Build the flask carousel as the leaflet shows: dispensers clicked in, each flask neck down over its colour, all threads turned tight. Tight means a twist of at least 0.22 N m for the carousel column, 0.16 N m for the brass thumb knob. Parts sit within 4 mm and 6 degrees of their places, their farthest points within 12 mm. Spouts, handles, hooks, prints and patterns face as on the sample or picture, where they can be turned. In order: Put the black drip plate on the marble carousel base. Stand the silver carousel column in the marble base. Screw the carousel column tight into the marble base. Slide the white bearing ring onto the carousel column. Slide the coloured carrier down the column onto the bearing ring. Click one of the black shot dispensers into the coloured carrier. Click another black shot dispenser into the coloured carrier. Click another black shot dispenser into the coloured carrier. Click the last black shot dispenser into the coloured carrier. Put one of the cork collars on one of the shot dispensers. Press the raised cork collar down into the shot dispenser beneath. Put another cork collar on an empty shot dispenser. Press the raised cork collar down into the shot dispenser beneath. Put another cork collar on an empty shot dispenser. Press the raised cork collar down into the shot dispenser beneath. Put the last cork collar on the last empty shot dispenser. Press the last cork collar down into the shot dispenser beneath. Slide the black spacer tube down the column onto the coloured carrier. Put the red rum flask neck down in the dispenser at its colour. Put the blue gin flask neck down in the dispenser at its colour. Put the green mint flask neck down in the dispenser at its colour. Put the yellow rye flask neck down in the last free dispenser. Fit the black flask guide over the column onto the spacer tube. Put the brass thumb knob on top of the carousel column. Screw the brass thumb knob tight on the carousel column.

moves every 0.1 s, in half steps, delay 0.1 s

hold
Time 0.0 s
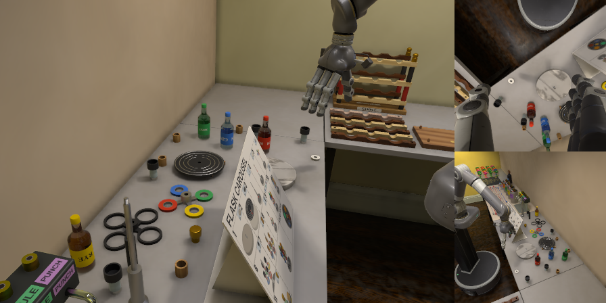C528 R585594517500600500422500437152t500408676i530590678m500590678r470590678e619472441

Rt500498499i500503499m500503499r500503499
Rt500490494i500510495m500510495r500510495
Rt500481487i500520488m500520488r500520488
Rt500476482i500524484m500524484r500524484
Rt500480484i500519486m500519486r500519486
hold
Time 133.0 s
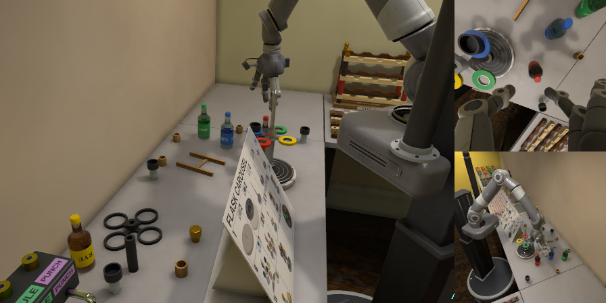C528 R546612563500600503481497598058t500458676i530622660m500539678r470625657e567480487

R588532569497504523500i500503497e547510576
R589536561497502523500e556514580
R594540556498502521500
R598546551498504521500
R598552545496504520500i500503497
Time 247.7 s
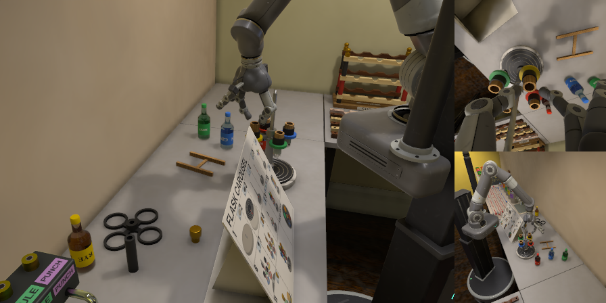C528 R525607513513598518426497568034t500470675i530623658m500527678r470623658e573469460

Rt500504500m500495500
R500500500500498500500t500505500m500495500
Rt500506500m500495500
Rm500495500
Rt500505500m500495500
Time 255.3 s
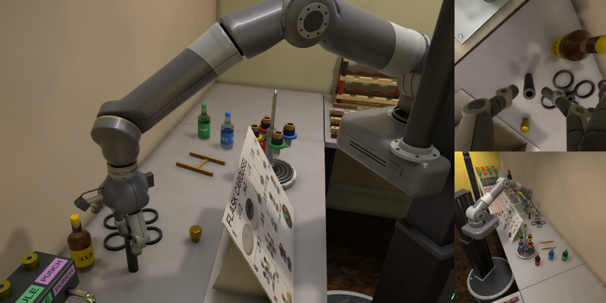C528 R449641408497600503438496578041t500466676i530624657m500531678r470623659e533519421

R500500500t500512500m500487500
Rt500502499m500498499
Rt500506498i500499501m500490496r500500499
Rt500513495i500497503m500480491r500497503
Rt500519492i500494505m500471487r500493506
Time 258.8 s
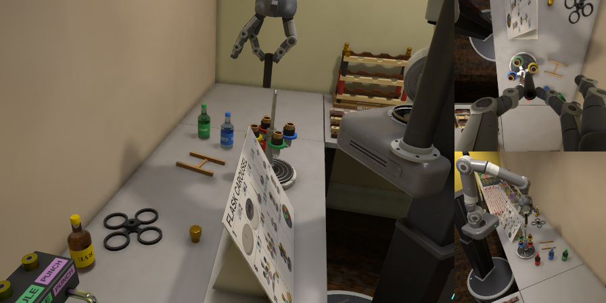C528 R534557512495600500403495523016t500478675i530595676m500518677r470597675e612457456

R520510519
R507522509
R501524503
R500516500
hold
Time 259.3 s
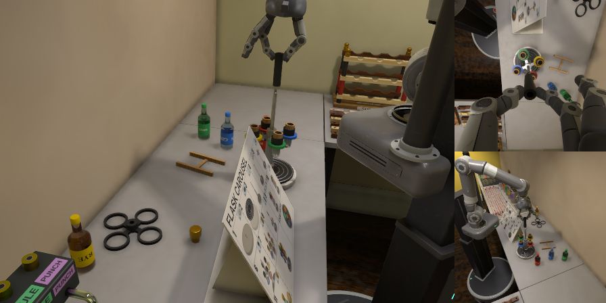C528 R540560518496600500403496523016t500478675i530595676m500518677r470597675e613457457

hold
hold
R501504498499500502500
R501512498498500504500
R500516500
R500518500
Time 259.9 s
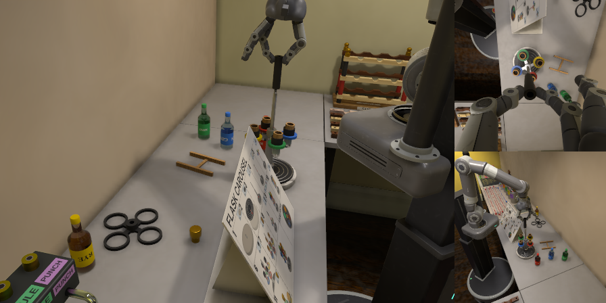C528 R540561517495600500403495523016t500478675i530595676m500518677r470597675e613457457

R500518500
R500518500
R500524500
R500532500
R500546500
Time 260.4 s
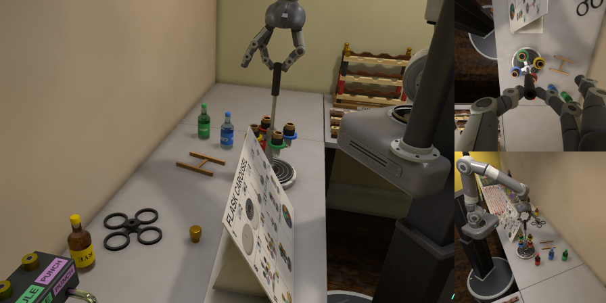C528 R540567517495600500403495523016t500478675i530595676m500518677r470597675e611457458

R502558501
R503564499
R500564500
R500562500
R500556500e466508510
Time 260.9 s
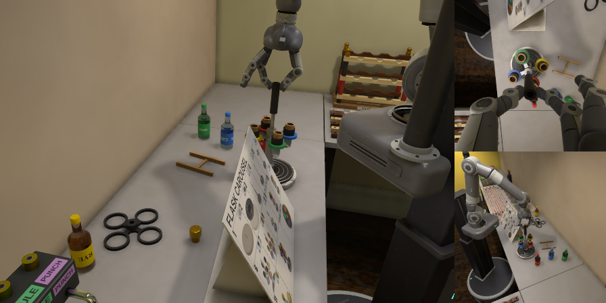C528 R540583517495600500403495523016t500478675i530595676m500518677r470597675e603459462

R500544500
R501532498
R502522501
R500518500
R500510500
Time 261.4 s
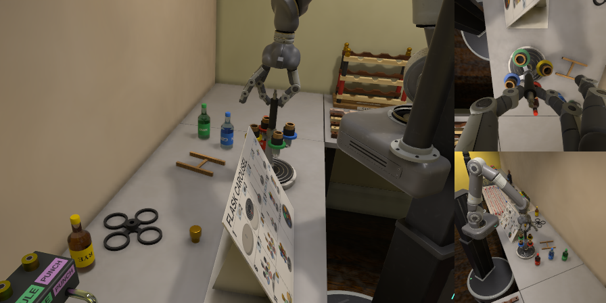C528 R540595517495600500403495523016t500478675i530595676m500518677r470597675e596461465

hold
hold
R500500500500498500500t500513495m500480492r500499500
Rt500504499m500493498
Rt500499500m500501500r500501500
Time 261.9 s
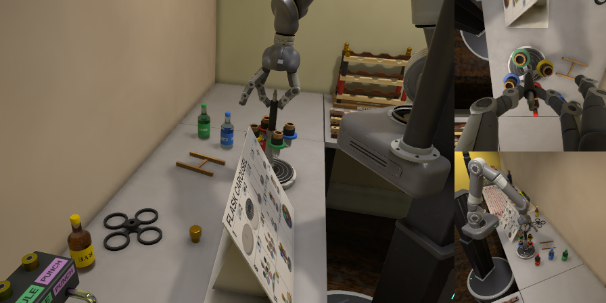C528 R540596517495600500403495523016t500478675i530595676m500518677r470597676e595461465

Rt500498500m500502500r500501500
R500494500t500497500m500503500
R500486500t500496500m500503500
R502474501t500487500i500514493m500513500r500513492
R502468501t500489500i500520489r500516490
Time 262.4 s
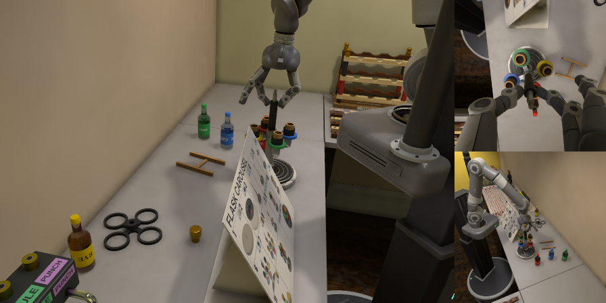C528 R540594517495600500403495522025t500474675i530595676m500523678r470598675e598460464

R500474500i500520488r500516490
R501484498500502500500i500516489m500504500r500515489
R500492500i500511491r500511491
R502496501500500500500i500507494r500508493
Ri500503497
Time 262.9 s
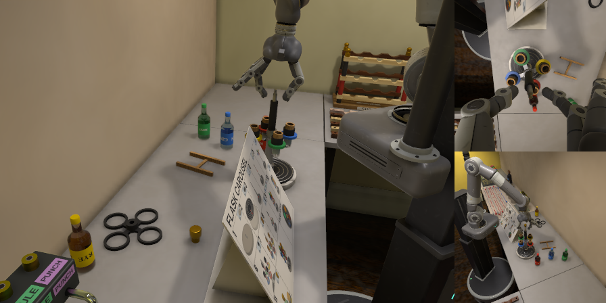C528 R540588517494600500403494523046t500464675i530621660m500534678r470621660e601459463

Ri500505496
Rt500499500i500503497m500501500
Rt500491504i500498502m500508503r500496504
Rt500473506i500486510m500523504r500486511
Rt500456503i500475516m500541502r500474517
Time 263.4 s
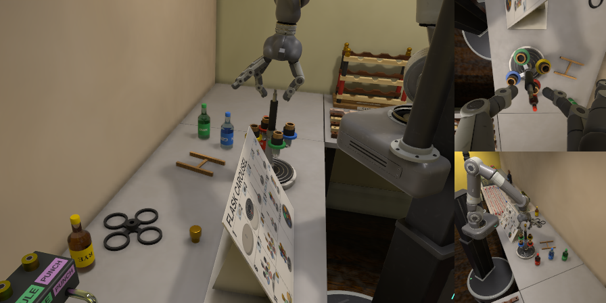C528 R540588517494600500403495523051t500462676i530623659m500536679r470623658e601459463

Rt500454497i500473515m500542498r500472516
Rt500468495i500481510r500480510
Rt500481495i500490505m500518496
Rm500509498
Rt500496499
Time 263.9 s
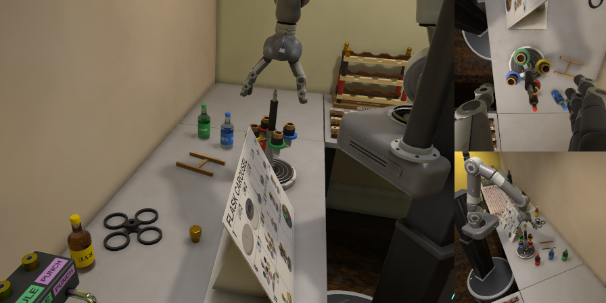C528 R540588517494600500403495523152t500410677i530592678m500587679r470591677e601459463

B501500500
B510500500
B523500500
B532500500
B529500500
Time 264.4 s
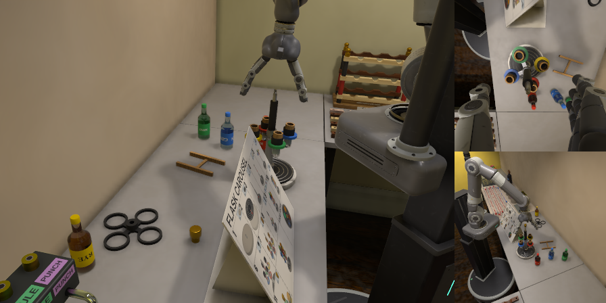C528 R539588521494600501403494523152t500407676i530591678m500590678r470591678e599459467

B516500500
hold
hold
hold
hold
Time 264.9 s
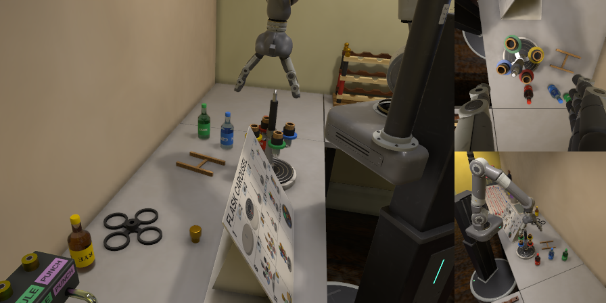C528 R535588529494600500403494523152t500407676i530591678m500590678r470591678e596459474

hold
R501500498
hold
hold
hold
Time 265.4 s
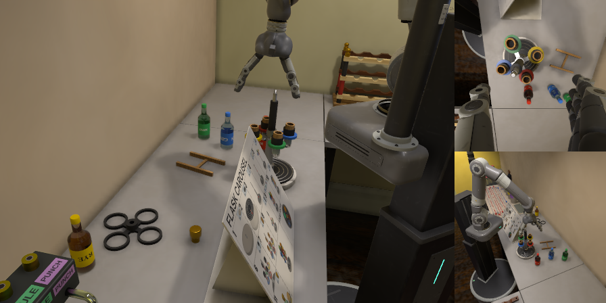C528 R535589529494600500403495523152t500407676i530591678m500590678r470591678e595459474

R501488503t500503500i500497500m500497500r500497500
R505476509t500511500i500489500m500489500r500488500
R514470530498506495500t500511499i500489500m500488500r500487500
R522474552496514488500t500509499i500489500m500489500r500488500
R525490569493528480500t500508499i500490500m500489500r500488500
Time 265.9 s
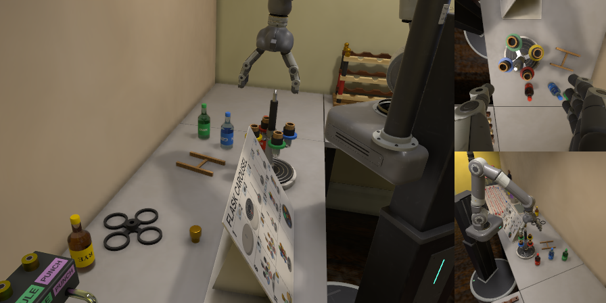C528 R537584532496600500403496525140t500417677i530581679m500580678r470580678e597459474

R528504579493540475500t500507500i500490500m500489500r500488500
R531520582497550477500t500507500i500490500m500489500r500488500
R534532584503556482500t500507500i500490500m500489500r500488500
R538544581509556495500t500508500i500489500m500489500r500488500
R538550574512556507500t500508500i500489500m500489500r500488500
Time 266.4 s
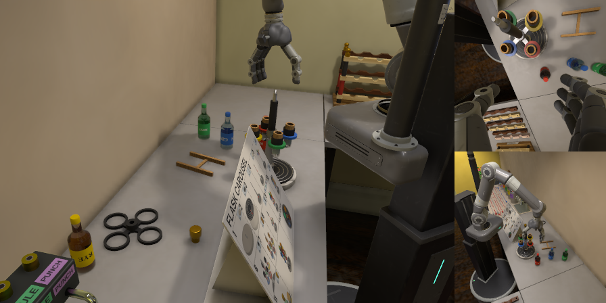C528 R545586553514599493422515561113t500427676i530565679m500564678r470562678e580466486

R538554564514554519500t500509500i500489500m500489500r500489500
R534558553516550528500t500510500i500489500m500495500r500495500
R530558538516544535500t500510500i500496500m500495500r500496500
R525554528514540540500t500511500i500495500m500496500
R520546519512532540500t500511500
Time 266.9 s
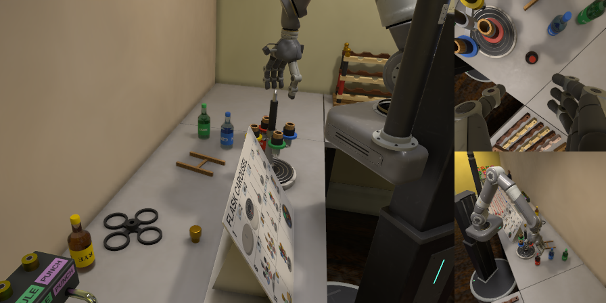C528 R554602570494600501460496592088t500439676i530550679m500551678r470549678e580469496

R517538511510526534500t500501500r500498500
R514534508507522531500t500500499r500499500e544502534
R511532505507518531500t500501500m500499500r500499500e548506540
R511532500506516533500t500510499i500495499m500495499r500495499e556510543
R512532498504516532500t500503500i500500499m500499500r500501500
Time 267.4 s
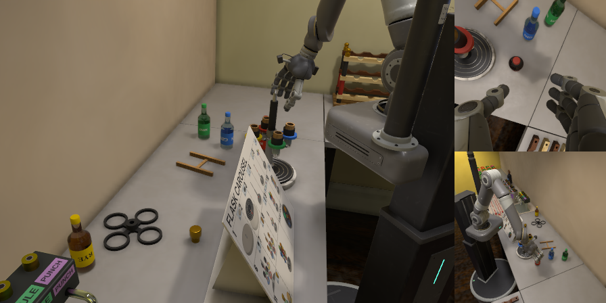C528 R558614574462591514490481598078t500446676i530547679m500548678r470547678e595471509

R510530498503516534500t500505500i500498500m500498500r500499500
R507532494504516538500t500499500i500503500m500502500r500503500
R508536492503516540500i500502500r500502500
R508538492503516545500t500499500
R506540490502516548500
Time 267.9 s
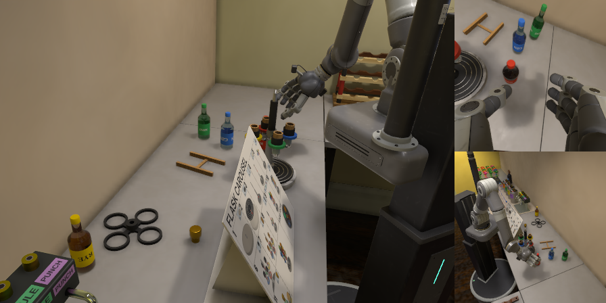C528 R560622574439576523510479597072t500451676i530547678m500547678r470547678e606478522

R505538487502514548500
R504536484502512548500
R502534484502508548500e581620577
R501534481500506546500e580628564
R497538477499506543500e581634549
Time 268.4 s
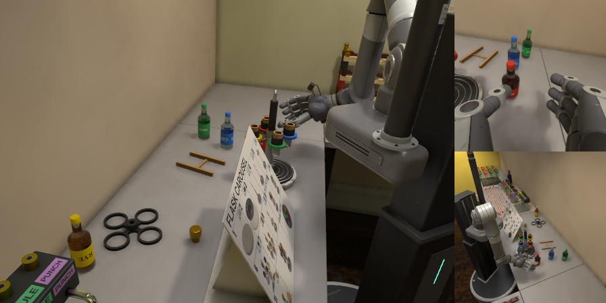C528 R561632571416543532530488595073t500450676i530547678m500547678r470547678e625504545

R496540472500506541500e580642536
R496544468500504537500
R491550459501500524500
R486550455502500512500
R484534465500500504500
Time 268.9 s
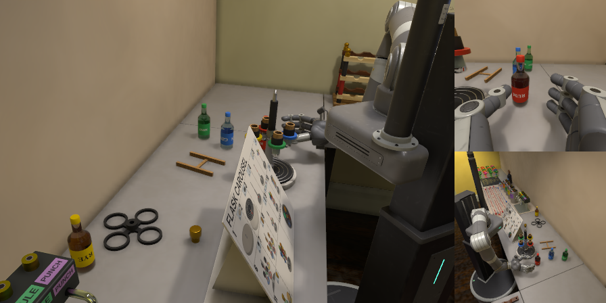C528 R559645562407511536536499593073t500450676i530547678m500547678r470547678e645545554

R488518482
R496508494
R499502497
hold
hold
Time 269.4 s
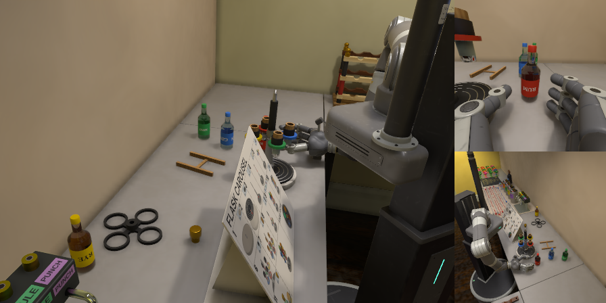C528 R557649558407510536536500593073t500450676i530547678m500547678r470547678e645548554

R491500505
R481502509
R466504514498500499500
R456506516
R458504517
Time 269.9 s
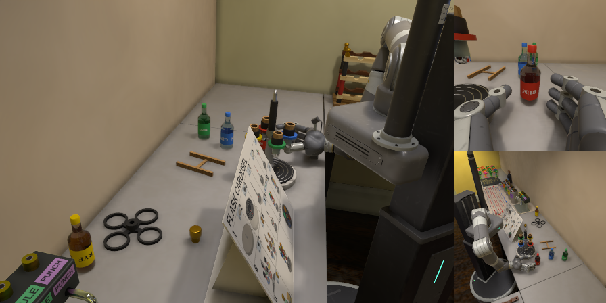C528 R551649560407511536536500593073t500450676i530547678m500547678r470547678e640549556

R465504516
R472502510
R480502507
R490502504
hold
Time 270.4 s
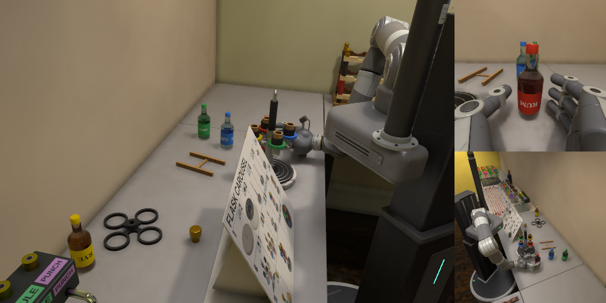C528 R543650564407511536536501593073t500450676i530547678m500547678r470547678e635550557

hold
hold
hold
R501500498
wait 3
Rt500508500i500492500m500492500r500492500
R500500500500498500500t500512500i500488500m500488500r500488500
Rt500512500i500488500m500488500r500488500
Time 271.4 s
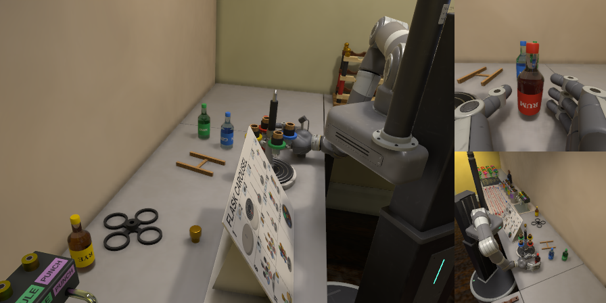C528 R543650563407511536536500593071t500452676i530546678m500546678r470546678e635550557

Rt500512500i500488500m500488500r500488500
Rt500512500i500488500m500488500r500488500
Rt500513500i500488500m500488500r500493500
Rt500509497i500497499m500497499r500497499
Rt500526490i500490496m500489496r500489496
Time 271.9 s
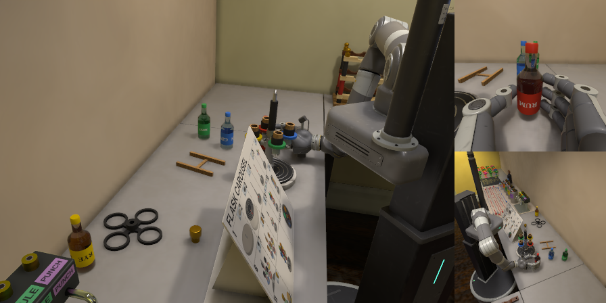C528 R543650564407511535535500594044t500463677i530531679m500531679r470532679e635550557

R500498500t500541481i500481493m500480493r500480493
R500486500t500544479i500477492m500476492r500476492
R500472500t500543479i500475492m500475492r500475492
R496454500497500503500
R491440501489496506500
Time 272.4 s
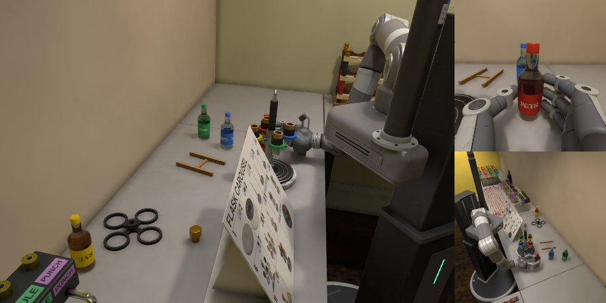C528 R543646564407511535536501593042t500467675i530532678m500532678r470532678e635544557

R486434503472492510500
R479436504457488515500
R475444503448484520500
R476450505444482520500
R478452506441482517500
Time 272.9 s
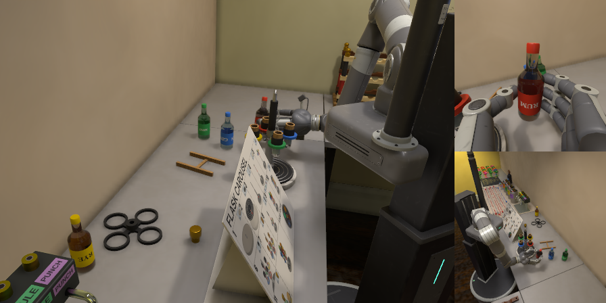C528 R539631564403509524525533591042t500467675i530532678m500532678r470533678e628529555

R477452503438482513500
R473454502440482510500
R473454502440480508500
R474454500439480505500
R474452500438480502500
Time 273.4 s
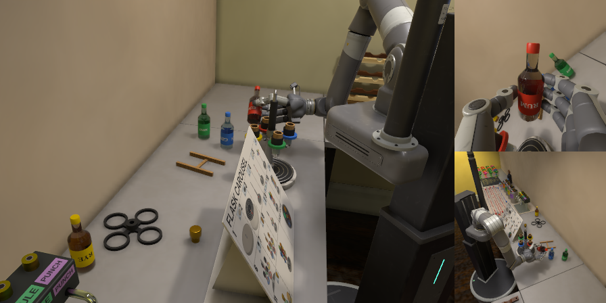C528 R532618564400506501505580560042t500467675i530532678m500532678r470533678e618518552

R475454498439480501500
R476454496438480498500e457480489
R476454494440478494500
R478452491440478492500
R481452488442478489500
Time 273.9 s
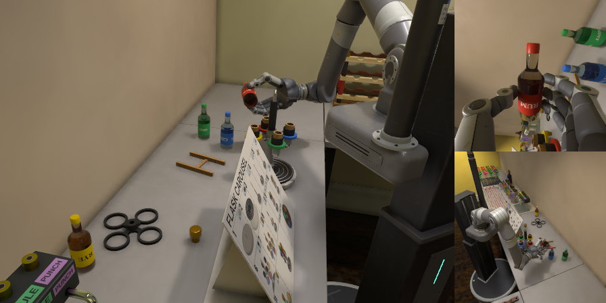C528 R525605563402501479500600505042t500467675i530532678m500532678r470533678e606511549

R485454485443476487500
R486454481443476485500
R492454477443476481500
R499458471444476479500
R505462467446474478500
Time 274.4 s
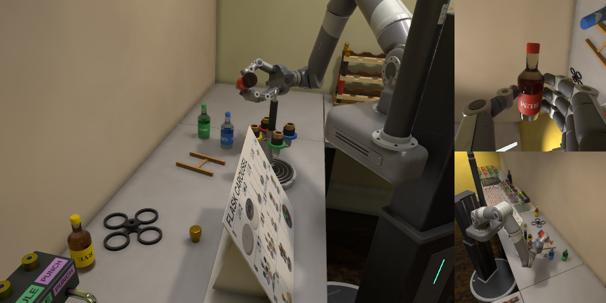C528 R521591557410497456523583449042t500467675i530532678m500532678r470533678e597505544

R513470464447474476500
R520476463448474474500
R527482461451472471500t500542481m500474491r500474492
R531488463452472469500
R533494462454472466500
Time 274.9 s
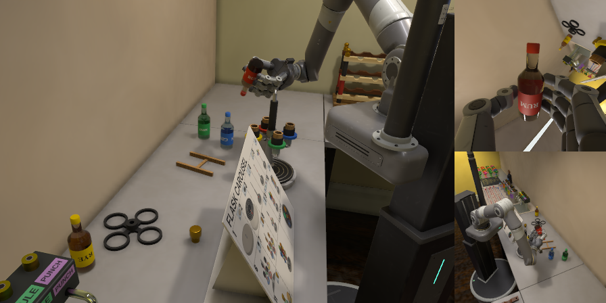C528 R526584547421493439552545427042t500467675i530532678m500532678r470533678e594503543

R538498460457472467500
R543504459468478474500
R545510460477484482500
R534518471489490491500
R520528484
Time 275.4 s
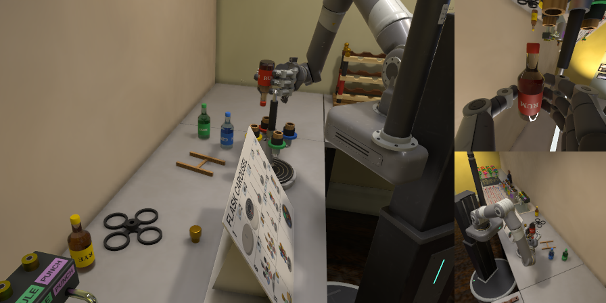C528 R538585535434489426575500434042t500467675i530532678m500532678r470533678e595505544

R508532492
R502526496
R501514498
R500504500
hold
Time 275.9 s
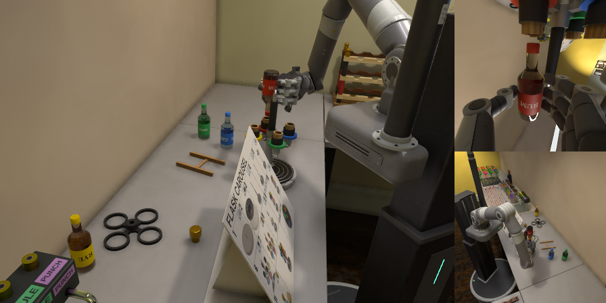C528 R539591534435489425575500434042t500467675i530532678m500532678r470532678e594509546

hold
R497504501
R497510503t500540483i500476493m500475492r500476493
R497512501498500499500
R500510500t500538484i500477493m500476492
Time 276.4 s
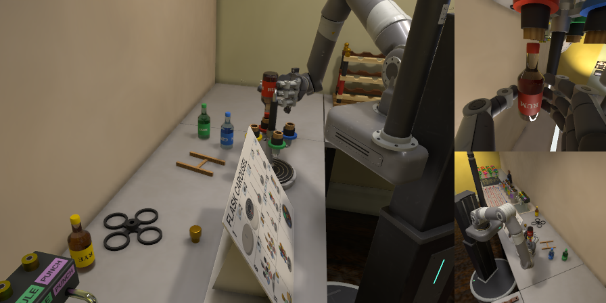C528 R539594534435489425576499435042t500467675i530532678m500532678r470533678e594511547

R499510502r500477493
R500510504496500498500t500537484i500478493m500477492
R500512506494500500500
R500516504494500500500
R499516502
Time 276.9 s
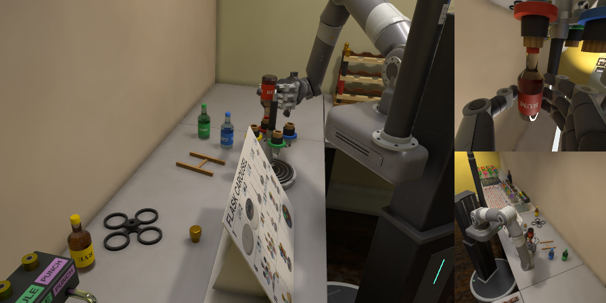C528 R539596535435487425575497434042t500466675i530532678m500532678r470532678e594514549

R500518500
R501520498
R501522498
R501522498
R500522500t500537485m500477493r500478493
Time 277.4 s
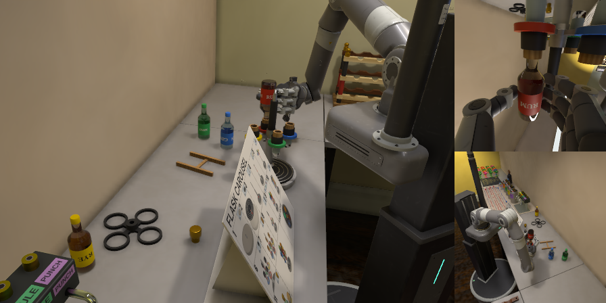C528 R539601535435486426575496435042t500466675i530532678m500532678r470532678e593518550

R500520500
R501516498
R501512498t500538484i500479494m500479494r500479494
hold
R503506499
R503502499
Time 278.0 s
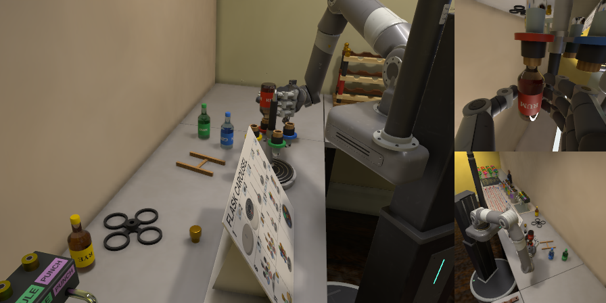C528 R538603535435486426575496434042t500467675i530532678m500532678r470533678e593521551

hold
R500502500
hold
hold
R500500500
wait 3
R500498500
hold
R500500500
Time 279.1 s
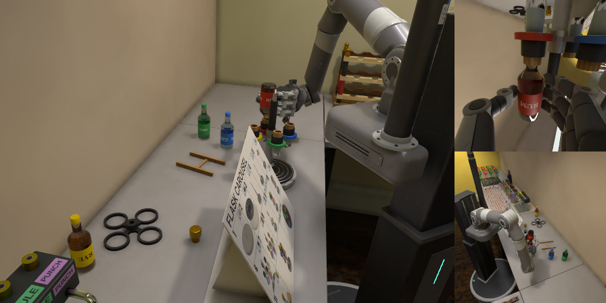C528 R538602535435486425576496435042t500467675i530532678m500532678r470533678e593520551

hold
Rt500527490i500485496m500485496r500485496
R500502500t500508498i500496499m500495499r500495499
Rt500499500i500501500m500501500r500501500
Rt500498500i500502500m500502500r500502500
Rt500497500i500503500m500503500r500503500
Rt500496500i500504500m500504500r500504500
R504502502t500487500i500512500m500512500r500512500
